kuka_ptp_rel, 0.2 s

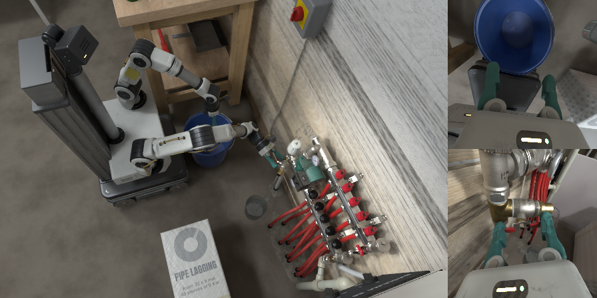R joints 19 57 28 84 66 -76 -75, 620 -340 452, 42 -87 -26, -76 -50 42, 56. L joints -32 20 0 106 0 53 31, 401 -29 460, 0 0 -100, 0 -100 0, 72. Torso joints 122. Camera 174 -757 1705, 17 40 -90, 95 -31 4

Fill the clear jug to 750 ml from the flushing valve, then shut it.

R: PTP_REL {A1 0.14, A2 -0.12, A3 0.00, A4 0.39, A5 -0.48, A6 0.28, A7 1.26}
R: GRIP(46.0)
